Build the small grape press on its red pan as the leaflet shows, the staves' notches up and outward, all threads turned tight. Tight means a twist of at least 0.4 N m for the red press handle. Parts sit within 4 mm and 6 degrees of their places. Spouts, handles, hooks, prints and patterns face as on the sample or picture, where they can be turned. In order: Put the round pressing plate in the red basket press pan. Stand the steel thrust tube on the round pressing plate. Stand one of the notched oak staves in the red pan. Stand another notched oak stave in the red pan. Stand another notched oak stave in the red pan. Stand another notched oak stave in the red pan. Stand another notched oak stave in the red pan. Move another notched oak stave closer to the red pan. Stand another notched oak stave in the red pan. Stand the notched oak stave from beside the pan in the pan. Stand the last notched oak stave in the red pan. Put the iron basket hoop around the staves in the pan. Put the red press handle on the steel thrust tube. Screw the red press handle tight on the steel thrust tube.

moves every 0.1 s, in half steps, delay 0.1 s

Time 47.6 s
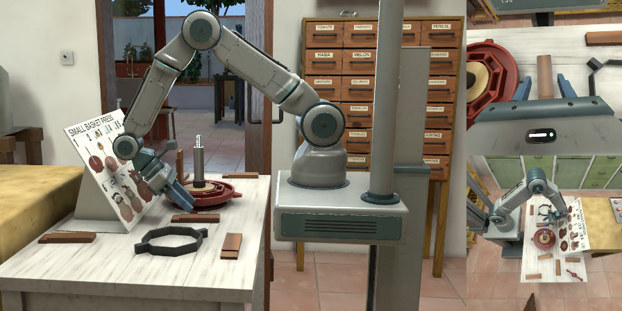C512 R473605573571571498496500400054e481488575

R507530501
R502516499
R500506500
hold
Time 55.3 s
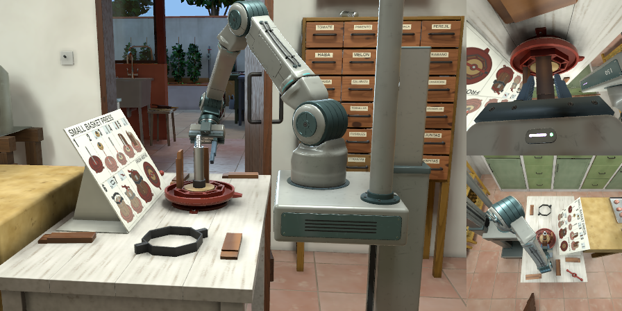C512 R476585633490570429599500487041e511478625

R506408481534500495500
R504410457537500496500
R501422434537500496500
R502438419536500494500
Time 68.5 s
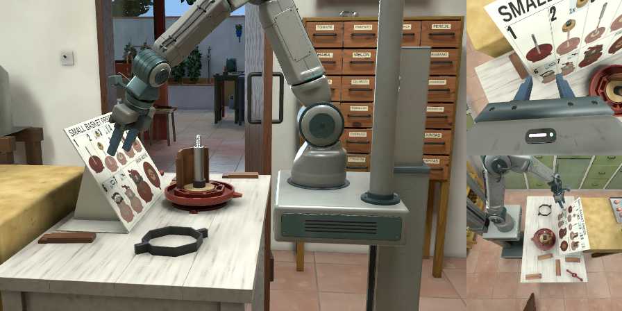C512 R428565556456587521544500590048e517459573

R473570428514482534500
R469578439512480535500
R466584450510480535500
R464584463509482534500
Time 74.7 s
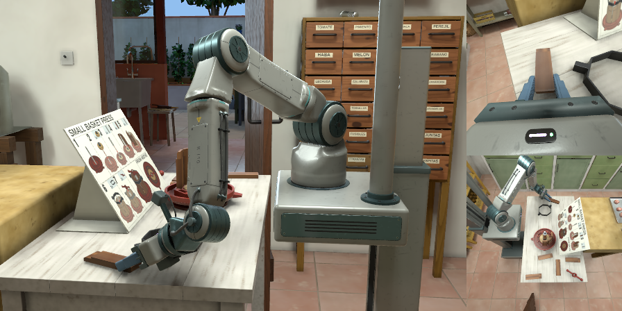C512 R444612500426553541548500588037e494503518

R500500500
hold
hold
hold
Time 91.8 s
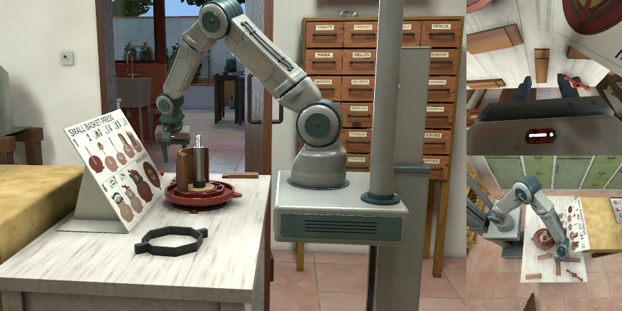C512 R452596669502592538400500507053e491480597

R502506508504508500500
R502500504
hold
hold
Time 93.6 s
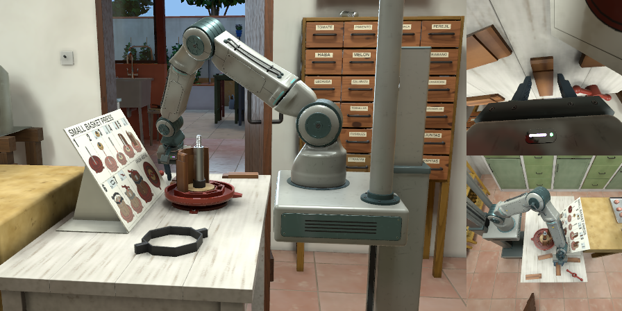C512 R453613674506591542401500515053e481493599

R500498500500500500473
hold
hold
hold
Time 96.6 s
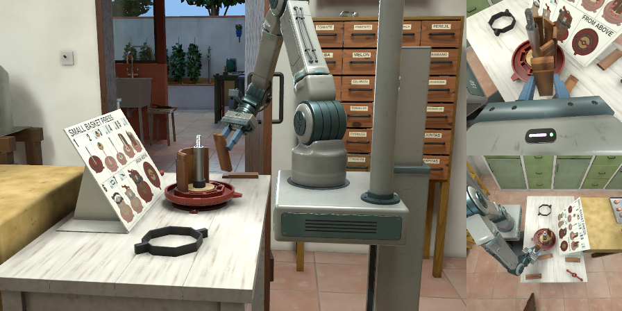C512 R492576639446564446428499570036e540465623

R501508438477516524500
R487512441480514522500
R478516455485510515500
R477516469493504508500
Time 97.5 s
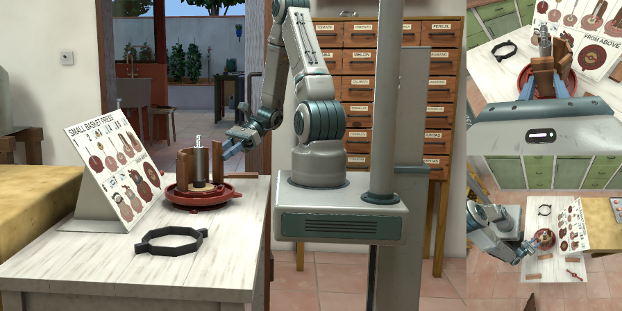C512 R488580624429543444438499578036e543470632

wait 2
R497500499
R493500499498502501500
R490502499497502499500
R490504499497502499500
R493506499
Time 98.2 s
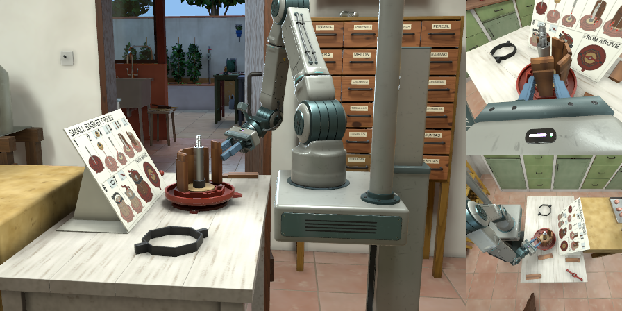C512 R487580624429543444439500579036e542470632

R496510500
R498512501
R500512500
R500512500
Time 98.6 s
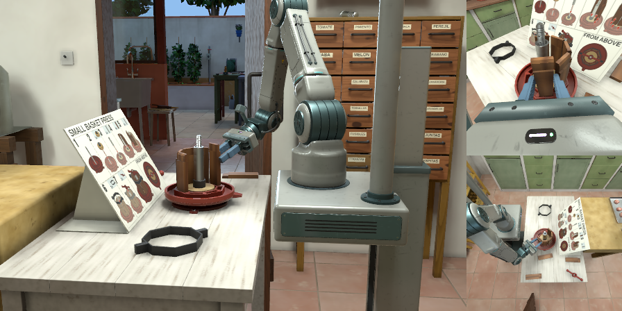C512 R486582624428542445439500579036e541472634

R500510500
R500510500
R502510499
R502508499
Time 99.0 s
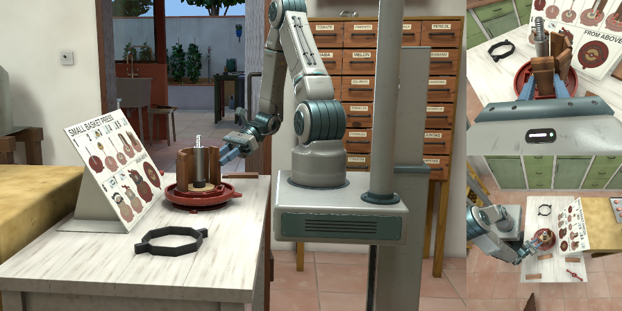C512 R486584624428542445439500579036e541474636

R501504502
hold
R500500500
hold
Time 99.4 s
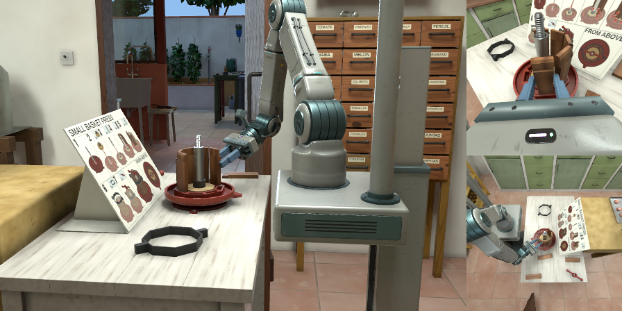C512 R486585624428542444439501579036e540475637

R500500500500500500510
R500500500500500500504
hold
hold
hold
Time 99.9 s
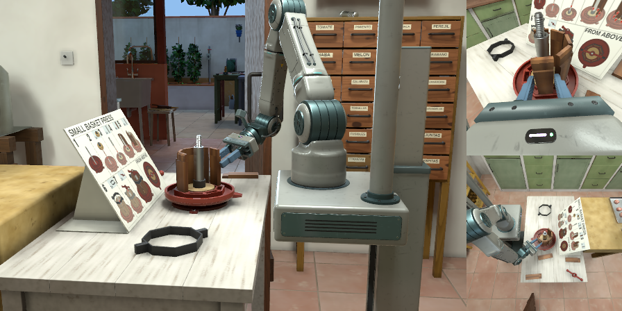C512 R486585624428542445439500579040e540475637

hold
R510490510
R518478525500502500508
R509472554502510499500
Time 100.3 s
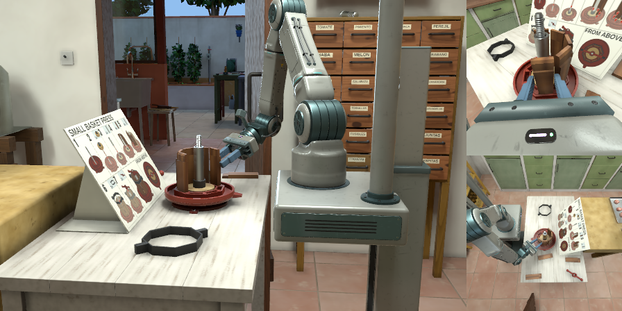C512 R487585625428542444439500579040e541474636

R488478579503520496500
R455494590503524496500
R429512584503526496500
R410528573504526495500
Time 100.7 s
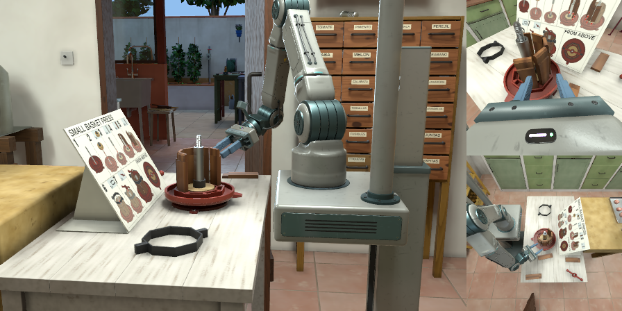C512 R485581639423544454448500586048e542472635

R404534563504528495500e468530524
R401538556504526495500
R401538553503526496500
R398538551502526495500
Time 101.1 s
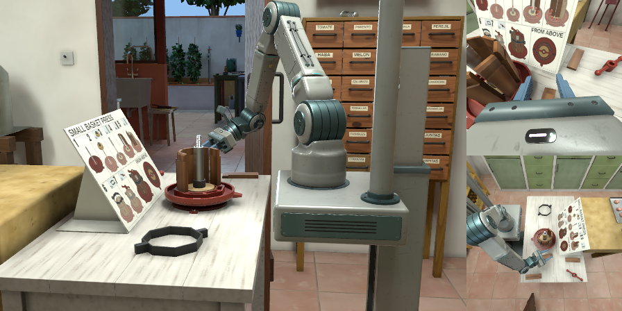C512 R466587653418548469465500594048e535478639

R400536550502526495500
R404532550503524496500
R412526547503522496500
R431520537503518496500
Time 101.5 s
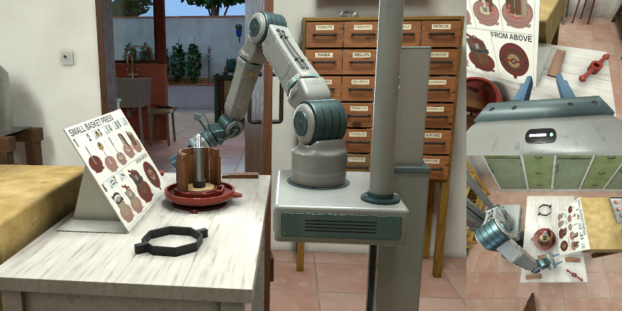C512 R446594663416551483481501598048e525486643

R453512523503514496500
R476506511
R493502504
hold
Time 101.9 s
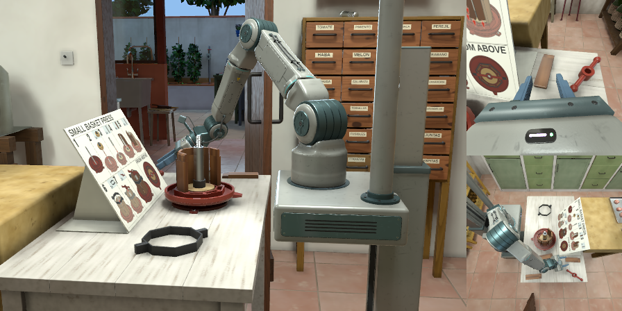C512 R435597669416553492490500600048e520490643

hold
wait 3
R493512495
R485524492
R477536487498502501500
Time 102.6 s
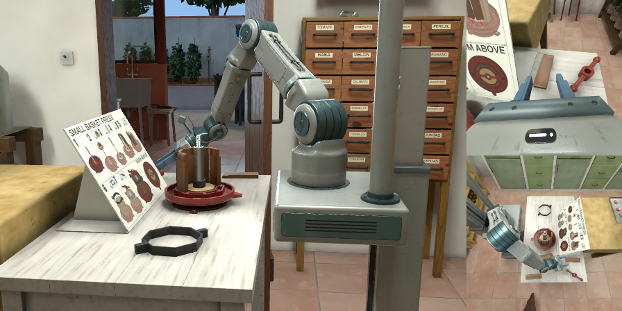C512 R435598669416553492491500600048e519490644

R475538486
R477538487
R480534493
R484530495
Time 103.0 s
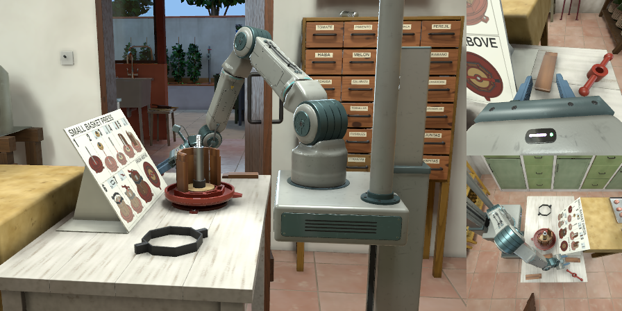C512 R430605666415553492491501600048e515496646

R487522498
R495514498
hold
R499500510
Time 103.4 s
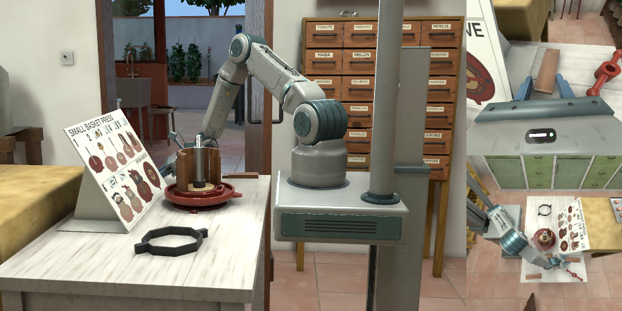C512 R428610665415553492491501600048e512501647

R498498517
R497500520
R497500515
hold
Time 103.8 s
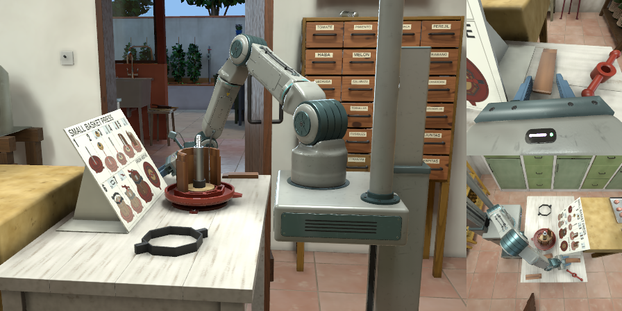C512 R427610668415553492491501600049e512501647

hold
R500500500
R500500500500502500478
hold
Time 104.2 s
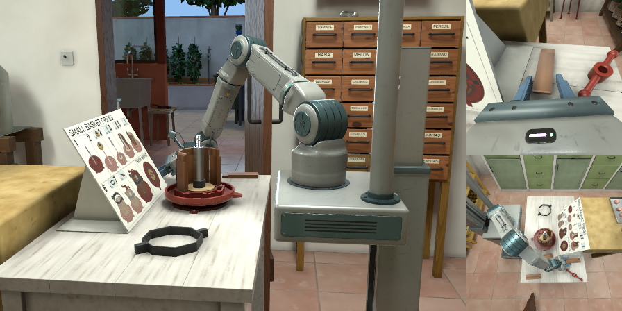C512 R427610669415553493492500600048e512502648

hold
hold
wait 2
R502484508500498500500
R509466518500494500500
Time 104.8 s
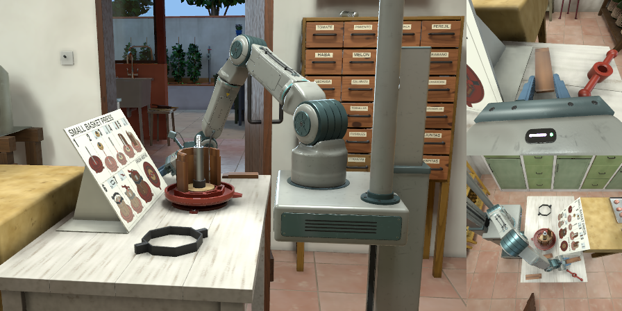C512 R427610669415553493492501600037e512502648

R539450527500486500500
R570448528500476500500
R595454524499470498500
R609466516499466498500
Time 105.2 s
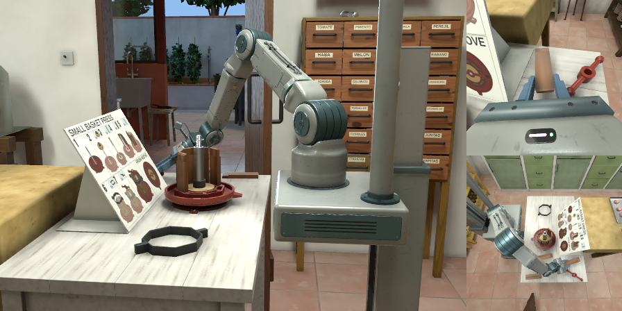C512 R434602673416553485483500599037e518496647

R617476510499466498500
R621482505499464498500
R620488499499464498500
R622492495500464500500
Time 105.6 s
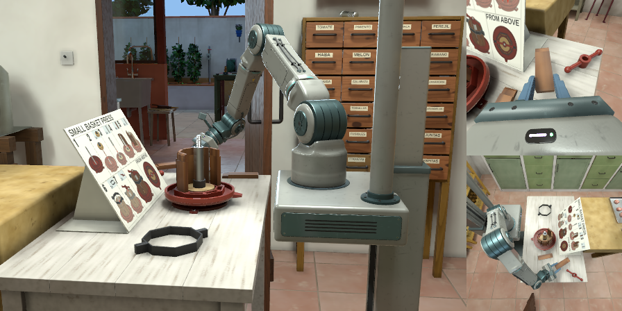C512 R457596676422553466460500592037e527493649

R623498493500464500500
R624502490500462500500
R621506485499462498500
R622510482497462499500
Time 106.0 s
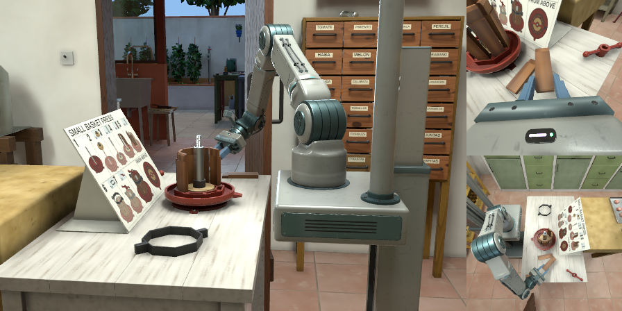C512 R482595675433554448438499579037e535493652

R622518477497460499500
R618528475498460501500
R605540471500460500500
R589550468500464500500
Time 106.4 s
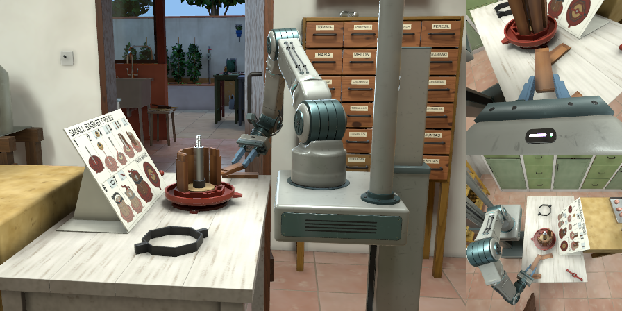C512 R507598670450553432420500559037e541497656

R557550476498474501500
R531542486498486501500
R511524494
hold
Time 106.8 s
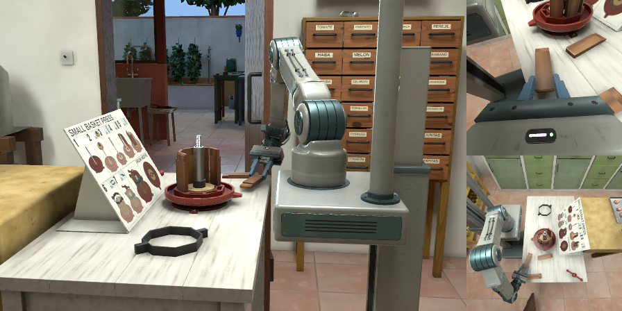C512 R520608666463553424410500544037e542504660

hold
R500500500
R500502500
R500506500
R500508500
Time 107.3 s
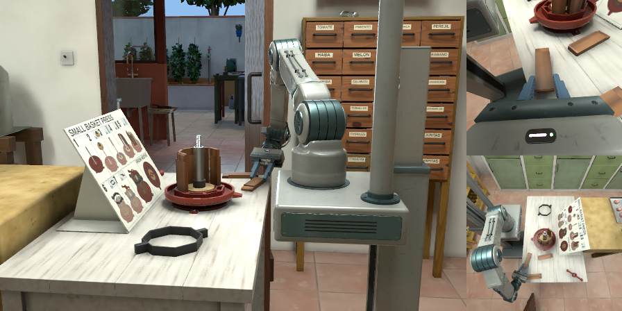C512 R520609665463553424410499543037e542504660

R500510500
R500510500
R500500500500500500500
hold
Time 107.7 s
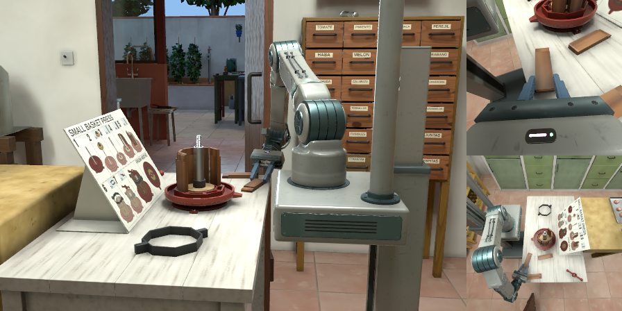C512 R520610665463552423410500543037e542506661

hold
R500500500502500499500
hold
R500500500
R500500500502500499512
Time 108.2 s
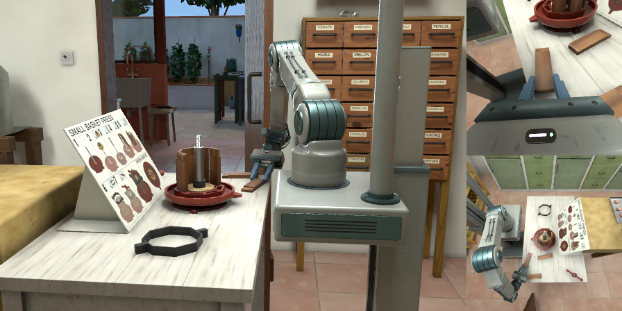C512 R520610665463552423410500543037e542505661

hold
hold
hold
R500482500
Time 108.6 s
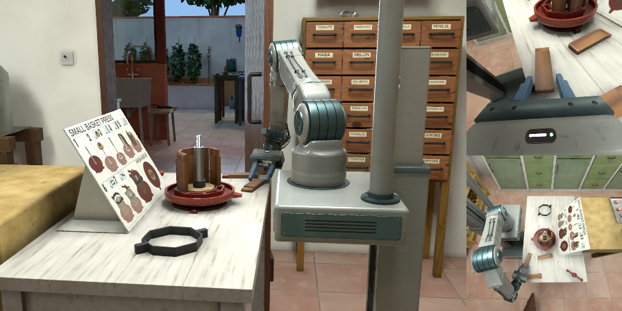C512 R520610665463553424410500543049e542505661

R500466500500496500500
R501460502500484500500
R499464503500472500505
R497470506500466500500
